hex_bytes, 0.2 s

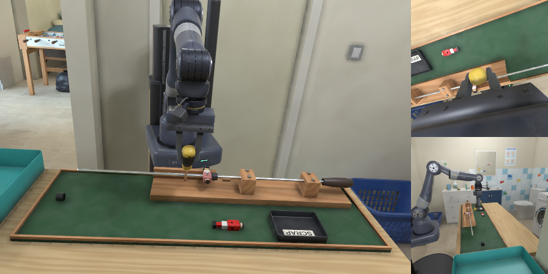R -13 367 683, 0 100 0, -100 0 -4, 33. Base. Camera 1332, 3 42 91, 100 -8 0

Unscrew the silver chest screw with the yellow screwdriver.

68B7F974B7F17FB7F2BC3800800800
